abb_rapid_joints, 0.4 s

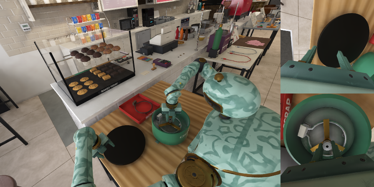R joints 129 22 -102 121 -100 91 -63, 394 -47 99, 0 0 -100, -75 -66 0, 27. L joints 100 67 -80 95 137 -104 61, 533 345 69, 0 -31 -95, 0 -95 31, 69. Torso joints 196. Base. Camera 90 442 730, 61 -52 -59, -69 -72 -8
T_ROB_R: MoveAbsJ [128.5,21.7,-102.0,121.5,-100.1,91.4,-62.8], vmax, fine, tool0;
T_ROB_R: g_MoveTo 27.0;
T_ROB_L: MoveAbsJ [99.8,66.6,-80.4,94.6,136.6,-104.2,60.7], vmax, fine, tool0;
T_ROB_L: g_MoveTo 68.7;
Set_torso [195.9];
Set_base [0.0,0.0,0.0];

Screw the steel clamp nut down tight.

T_ROB_R: MoveAbsJ [125.6,22.5,-99.2,121.7,-103.1,94.5,-11.1], vmax, fine, tool0;
T_ROB_R: g_MoveTo 0.0;
T_ROB_L: MoveAbsJ [99.8,66.6,-80.4,94.5,136.6,-104.2,60.7], vmax, fine, tool0;
Set_base [0.1,0.2,0.0];
